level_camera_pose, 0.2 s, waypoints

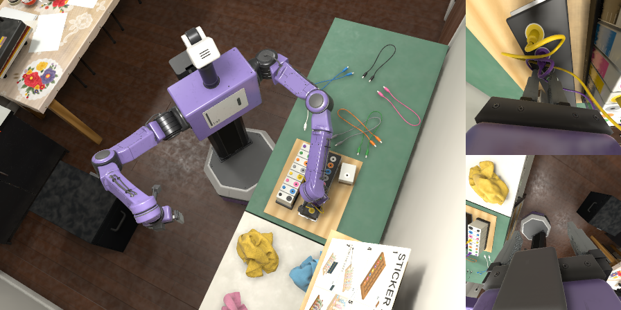R -453 1281 263, 0 100 0, -98 0 -17, 94. L 114 1600 422, 21 97 15, -58 0 82, 22. Base. Camera 2490, -15 92 36, 99 17 0
R387820316500600500402500483094 L529900355521597515442500582022 B500500500

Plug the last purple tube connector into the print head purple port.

L528901356521597514442500582000
